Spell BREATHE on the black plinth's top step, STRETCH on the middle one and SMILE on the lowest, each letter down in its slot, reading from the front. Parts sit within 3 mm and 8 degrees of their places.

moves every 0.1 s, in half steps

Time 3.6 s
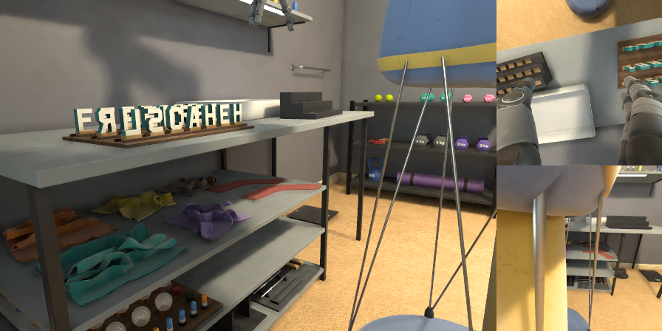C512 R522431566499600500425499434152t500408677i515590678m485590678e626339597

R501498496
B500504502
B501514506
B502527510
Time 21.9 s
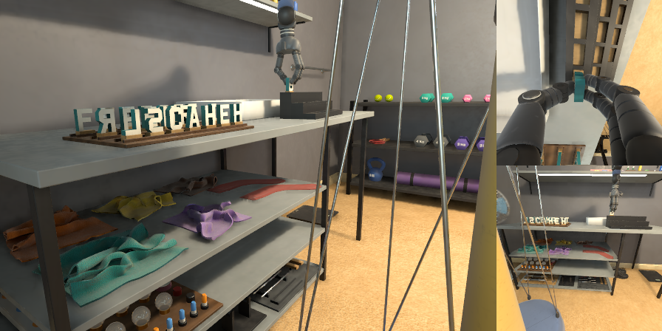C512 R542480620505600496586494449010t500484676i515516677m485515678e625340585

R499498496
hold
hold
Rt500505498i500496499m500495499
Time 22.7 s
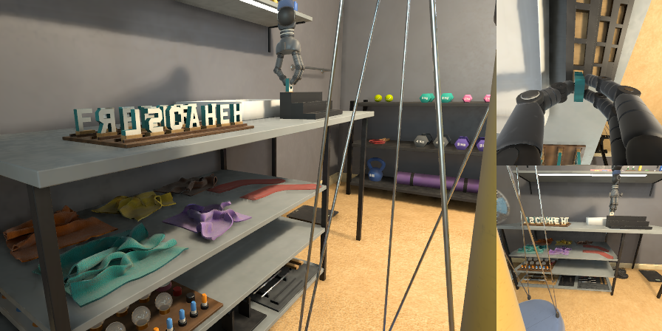C512 R542480620504600496586494449015t500481676i515518678m485518678e625340585

Rt500496500i500505500m500505500
Rt500496500i500503500
Ri500502500
hold
Rm500501500
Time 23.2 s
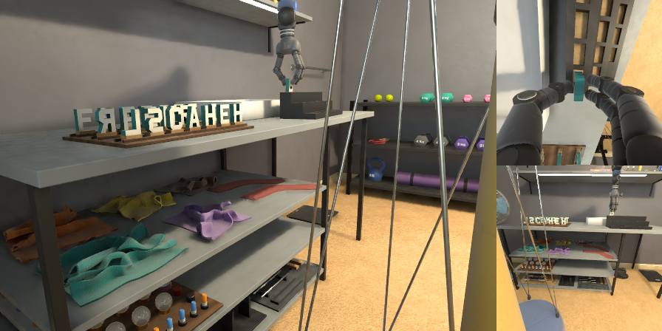C512 R542480620504600496586494449023t500476677i515522678m485522678e625340585

R501486496
R501468496
R494450491500502500500
R487438479500508500500
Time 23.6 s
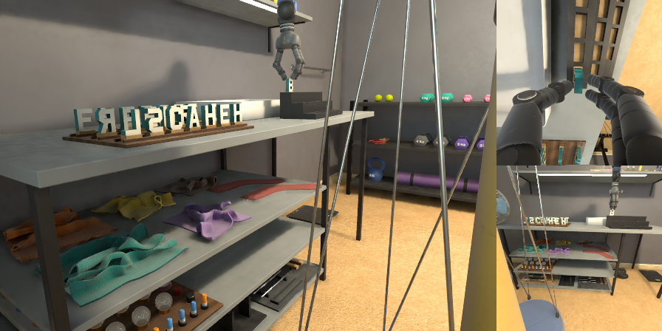C512 R541473619504600496585495448024t500476677i515522678m485522678e627338585

R473446461500516500500e492482501
R452464437500524500500e479488502
R434484417500534500500e462502505
R424500401500542498500e452514508
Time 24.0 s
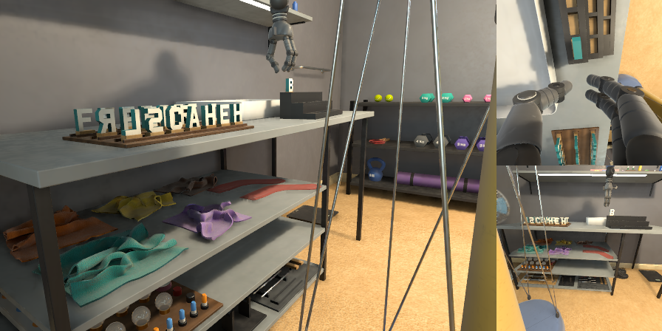C512 R530467604503600496572495431024t500476677i515522678m485523678e625335585

R417502396500548500500e444512508
R416508391500554500500e440518508
R418506390500558502500e440520506
R418508390500560502500
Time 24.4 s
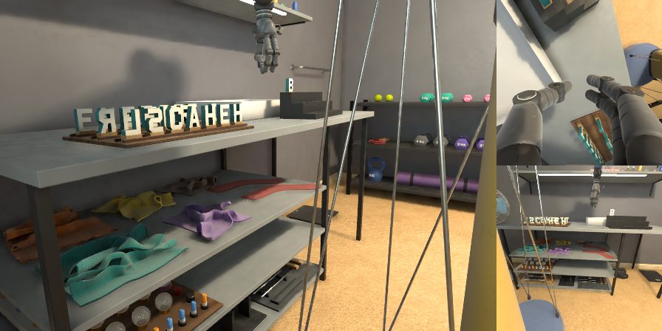C512 R512469581501600495539495408024t500476677i515522678m485523678e612338586

R416506390500562502500
R418510392498564500500e423528500
R418508392498566502500e423526498
R418508392500568502500e416530495
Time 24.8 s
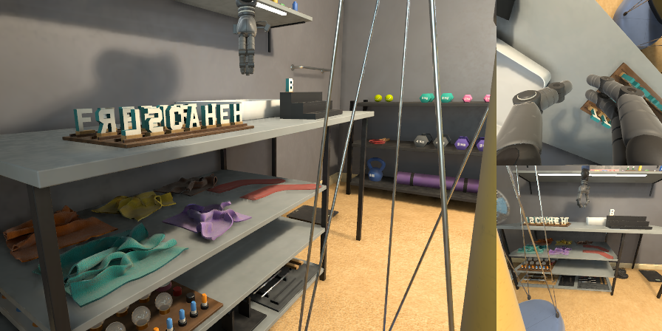C512 R495471558499600495492495400024t500476677i515522678m485523678e594343586

R417506394500568500500e410534490
R418510392500568500500e407538485
R420512392500570502500e408536481
R418510392500572502500
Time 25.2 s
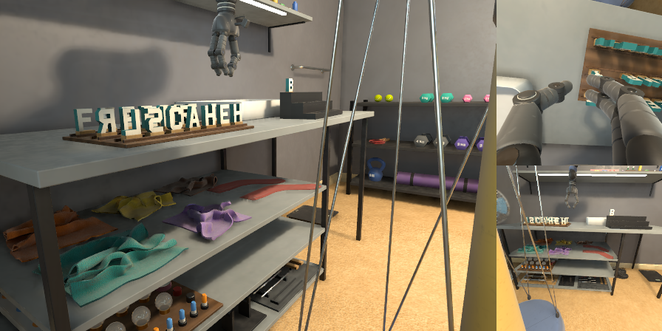C512 R477474535496600496443495418024t500476677i515522678m485523678e574349582

R418516390500570500500
R416512390500570500500e391544460
R418512392500570502500e392536454
R418512392502568502500
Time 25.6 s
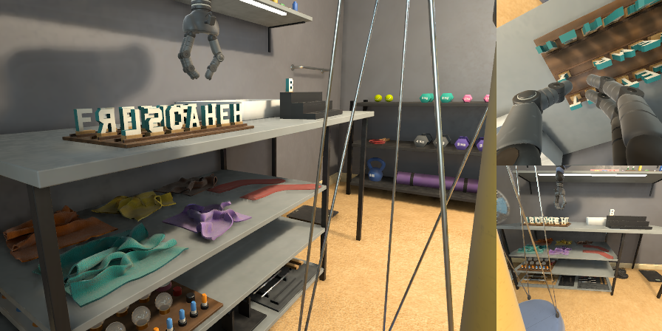C512 R459477511495600498410495458024t500476677i515522678m485523678e549358573

R420514392502566502500e393534442
R421514394500562502500e388506435
R419514396500560502500e391506430
R419514396502558502500e398526423
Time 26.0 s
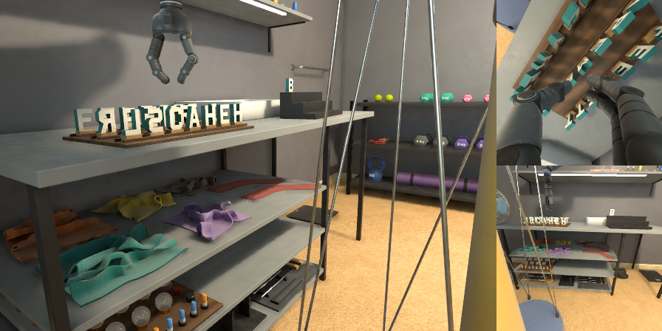C512 R442481488495600501400495503024t500476677i515522678m485523678e524361558

R420516392500556502500e403540416
R420518392500554502500e408542410
R419520394502552502500e412542403
R419522394502548502500e417540398
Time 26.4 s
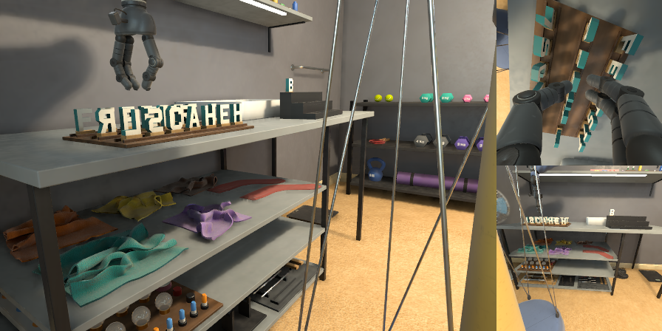C512 R425486465496600502409495542024t500476677i515522678m485523678e504369538

R425526399500540502500e421520398
R436528413502528502500e429496406
R450526436502518502500e450502426
R469522460e476514455
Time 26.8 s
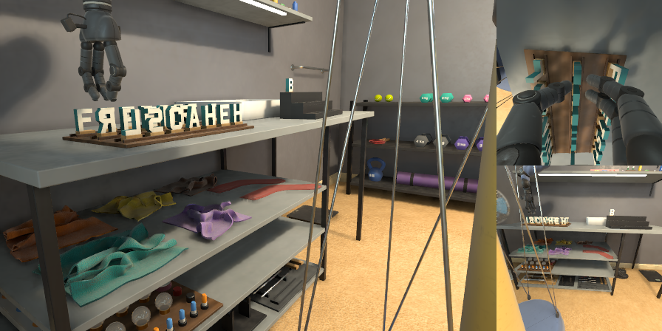C512 R412492449497600504419495559024t500476677i515522678m485523678e489371517

R487516481
R497506493
hold
R502498500
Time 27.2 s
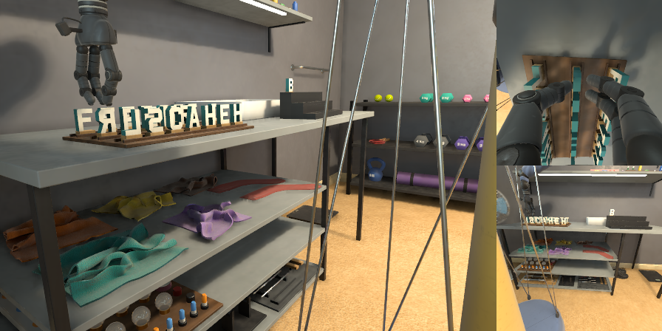C512 R411494447496600503419495559024t500476677i515522678m485523678e488373514

hold
hold
hold
R502498500
hold
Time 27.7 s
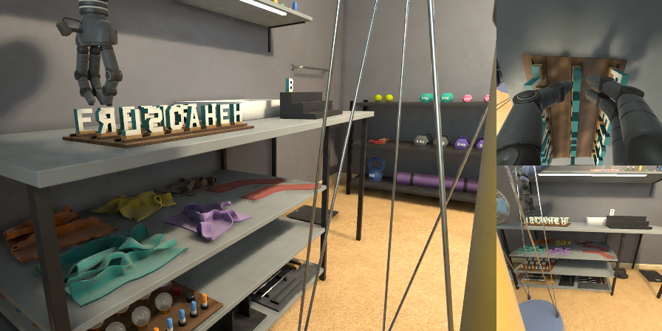C512 R411494447496600503419495559024t500476677i515522678m485523678e488373515

hold
hold
R505502495
R507508493
R507516495
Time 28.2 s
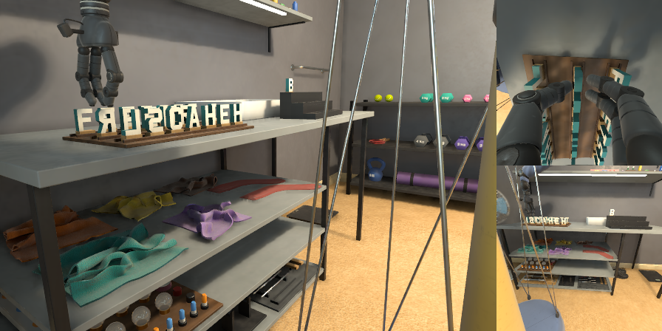C512 R412495447496600503419495559024t500476677i515522678m485523678e488374515

R502522498
R500524498
R502524498
R503522496
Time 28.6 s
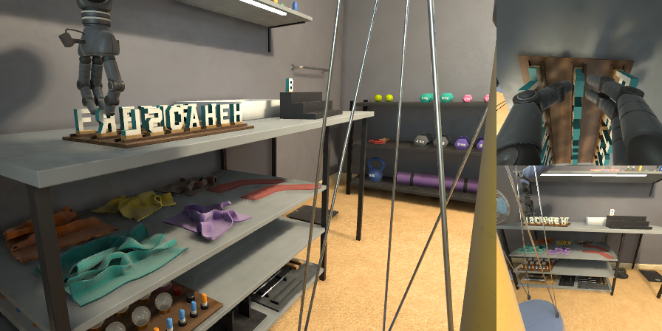C512 R412500447496600503419495559024t500476677i515522678m485523678e489378514

R502520498
R500510498
hold
hold
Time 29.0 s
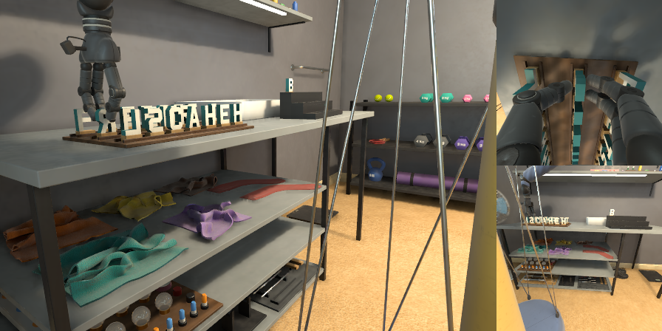C512 R412503447496600503419495559024t500476677i515522678m485523678e489380513

hold
Rt500505500i500495500m500495500
hold
Rt500505500m500495500
Rt500505500i500495500m500494500
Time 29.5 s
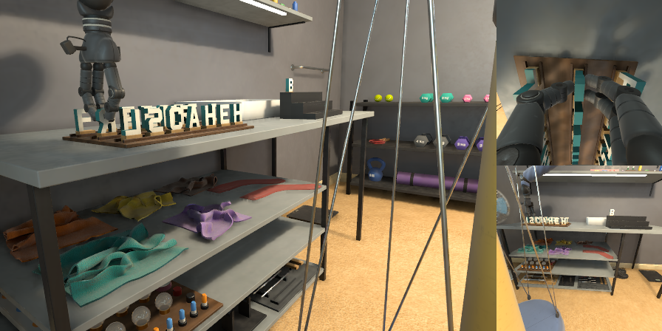C512 R412503447496600503419495559014t500481677i515518678m485518678e489380513

Rt500505500i500495500m500494500
Rt500501500i500499500m500499500
Rt500505498i500497499m500497498
Rt500509495i500494497m500493496
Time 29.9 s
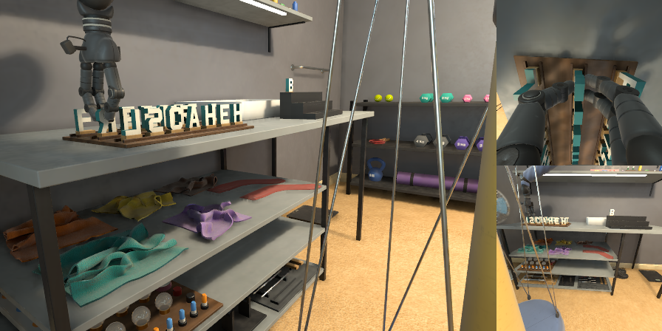C512 R412503447496600503419495559011t500482677i515516678m485516678e489380513

Rt500512494i500492496m500491496
Rt500511495
R500490498t500511496i500492497m500491497
R502476498e497484504
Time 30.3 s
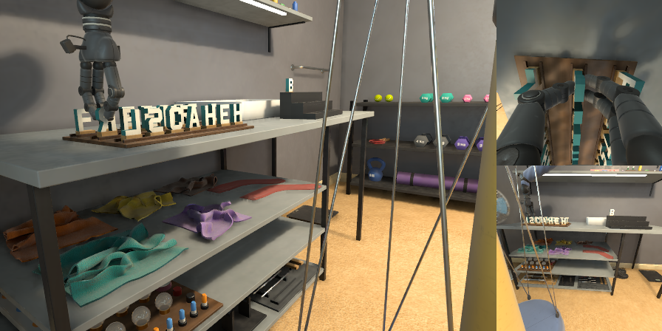C512 R412502447496600503419495559010t500483676i515516677m485516678e489379513

R504450501e498468512
R505420505e502454523
R514402515500494500500e510444536
R525394529500482500500e517432550
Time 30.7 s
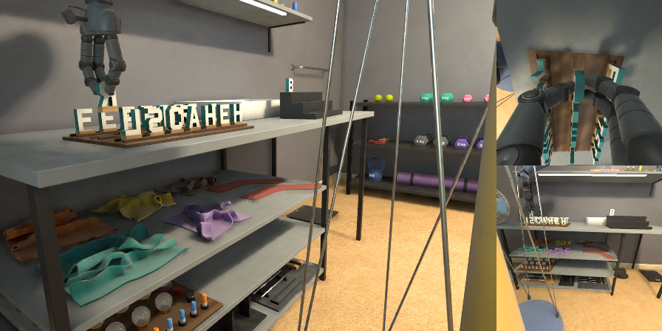C512 R414485449495600503417494556010t500484676i515516678m485516678e490370519

R542404550500472498500e531432564
R558426571500466498500e552444582
R569448590498464498500e571456594
R579464602498458498500e584464598
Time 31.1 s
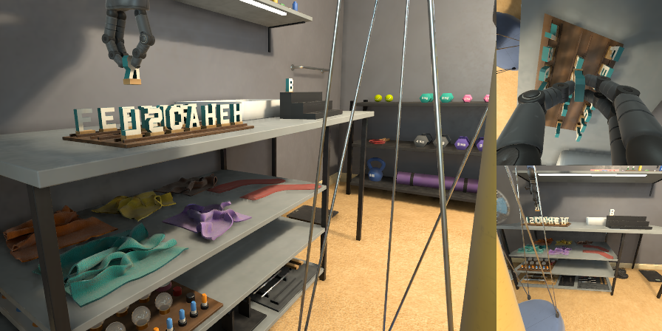C512 R426470466494600502406493533010t500484676i515516678m485516678e501356537

R583476604500454498500e589468593
R585482607501452496500e598472591
R585484607499450496500e603474585
R583484606498448498500e606466580
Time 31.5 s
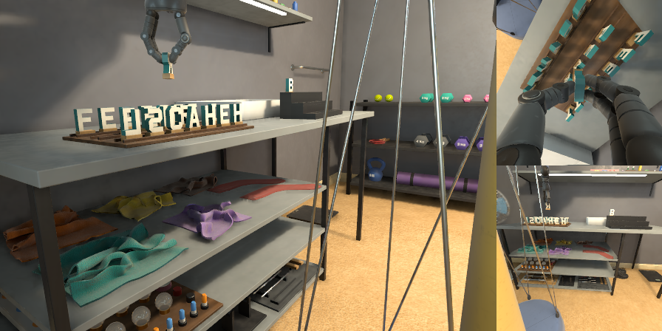C512 R444467490494600500400494496010t500484676i515516678m485516678e521349557

R583486606500446498500
R583484606500444498500
R583484606500444498500
R581486606500442498500e611468550
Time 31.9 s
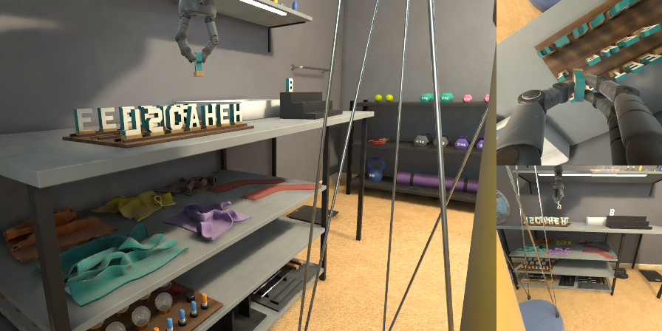C512 R461464514494600498410494456010t500484676i515516678m485516678e546343573

R579486604500442498500e606464541
R578484607500440498500
R580486608500438498500
R578484607500438498500e603476525
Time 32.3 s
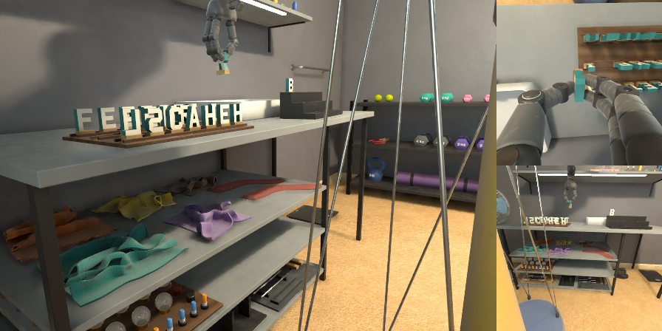C512 R478461538496600496439494421010t500484676i515516678m485516678e570336581

R578482607500440498500e596472517
R576482607500440498500e591472512
R576482609500440498500e588478510
R574480607500440498500e580478506
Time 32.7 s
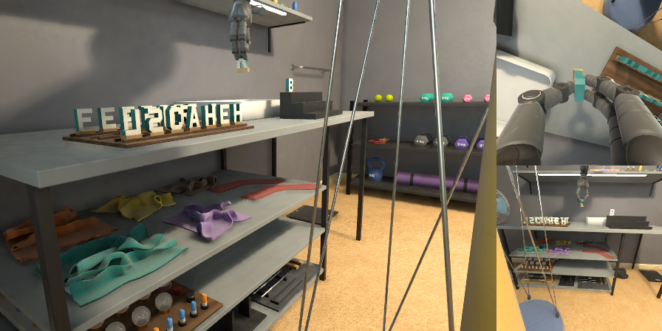C512 R495458563499600494480494402010t500484676i515516678m485516678e591330585

R576480609502440498500e577480504
R576484609502442498500e573482501
R576482607500444498500e563486499
R576484607500444498500e555488498
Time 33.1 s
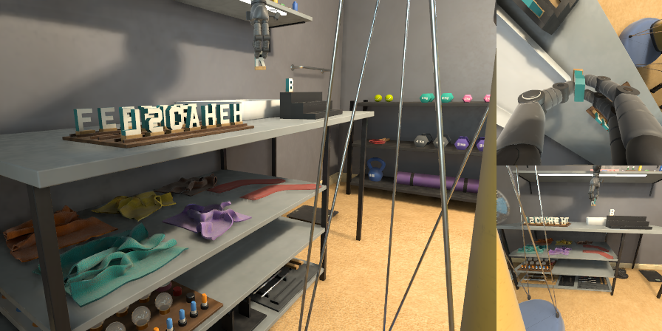C512 R509455584501600494518494402010t500484676i515516678m485516678e608326585

R576484607502446500500e547490496
R576486607502448500500e543490496
R579488606502450498500e535494496
R578492607502452498500e529500497
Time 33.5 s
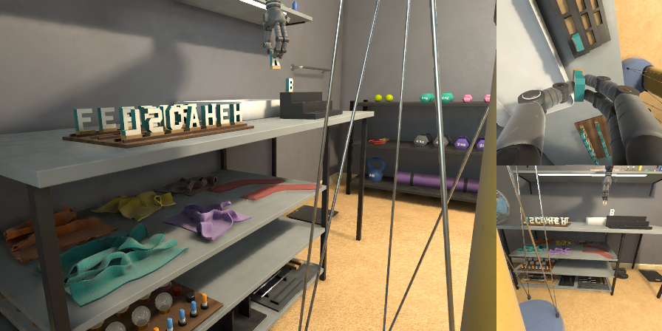C512 R527453612503600495558494419010t500484676i515516678m485516678e619323585

R579502602502456498500e537520498
R579512593502460498500e533530500
R574528572502466498500e522526500
R559544545502472498500e510528502
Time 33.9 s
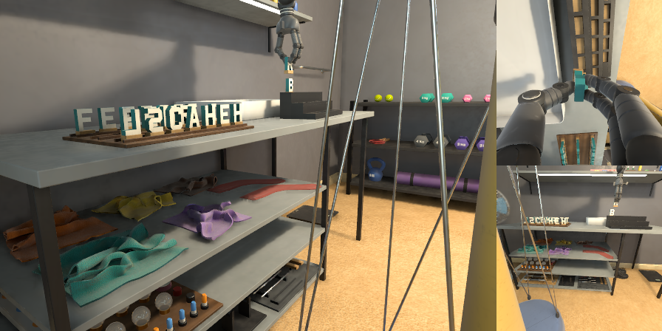C512 R543458631504600496578494438010t500484676i515516678m485516678e626327584

R540558517502478500500e514546502
R525570494502482500500e508550503
R515566484502488500500e497546504
R504548487e495542503
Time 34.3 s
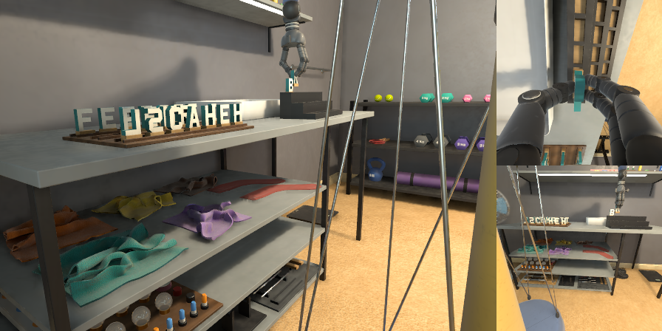C512 R548472631505600496585494448010t500484676i515516678m485516678e629335585

R499526492e498538502
R501510494502500500500e500522502
Re498512500
R501496496
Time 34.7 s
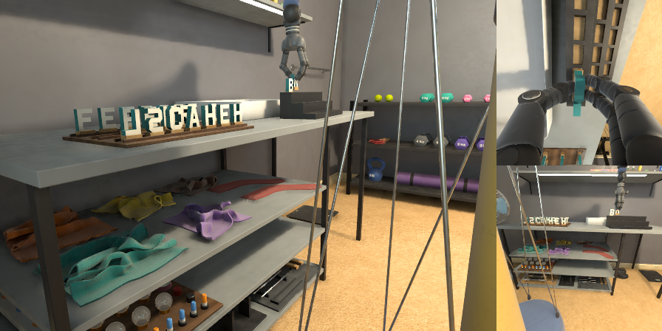C512 R549475631505600497585495448010t500484676i515516678m485516678e630339585

hold
hold
hold
hold
R499496496
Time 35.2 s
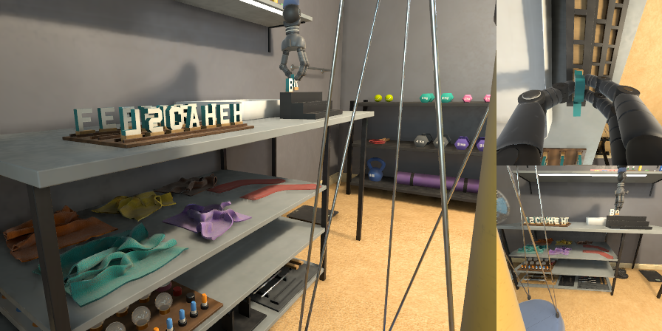C512 R548475631504600497585495447010t500484676i515516678m485516678e630340585

hold
hold
R501494496
hold
R501496496
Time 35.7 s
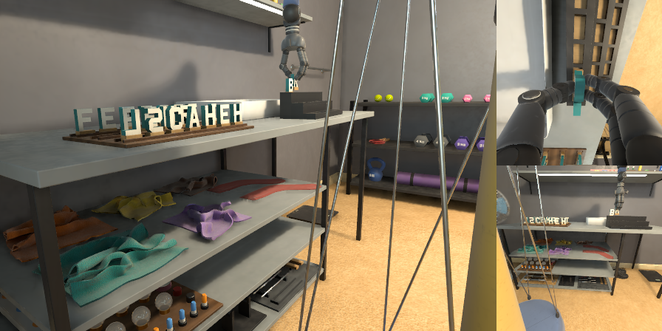C512 R548475630504600497585495447010t500484676i515516678m485516678e630340585

R501500496498498500500
R500504498
R500504498498498500500
R501504496
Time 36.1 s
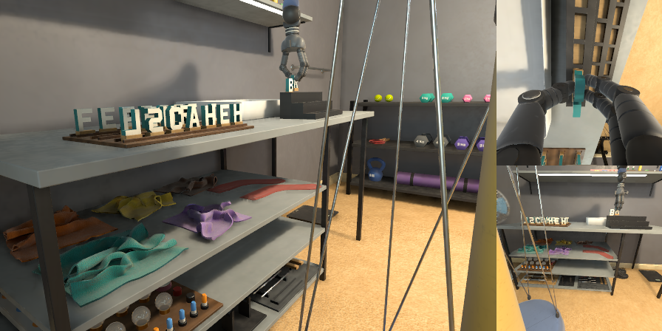C512 R548476631505600496586494449010t500484676i515516678m485516678e629340585

R501504496
R501508496
R499510496
R499510496
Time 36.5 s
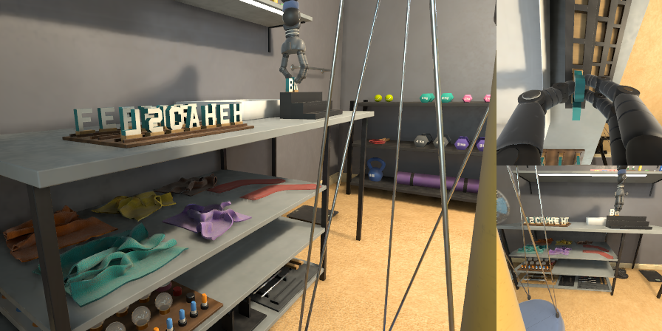C512 R548479630505600496586494449010t500484676i515516678m485516678e628341585

R498506498
hold
R501496496
hold
